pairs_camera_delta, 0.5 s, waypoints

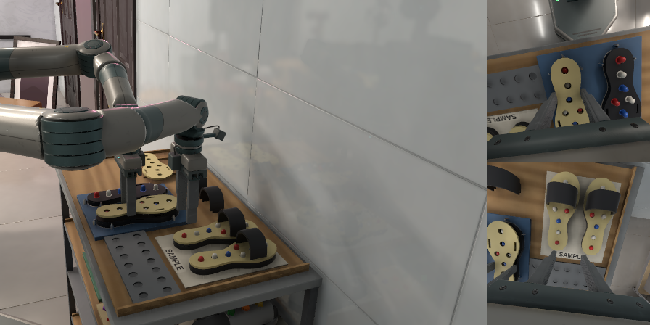R -143 123 1244, -7 92 38, 44 37 -82, 60. L -325 122 1401, -7 92 38, -42 -37 83, 58. Base. Camera 726, 7 -92 -38

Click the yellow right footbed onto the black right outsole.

R: position x=-1 y=+0 z=+0 rotation rx=+0.0 ry=+0.0 rz=-0.1 | L: position x=-3 y=+24 z=+9 rotation rx=+0.0 ry=+0.0 rz=-0.1 grip=-10 | base forward=+0 left=+0 turn_left=+0.0
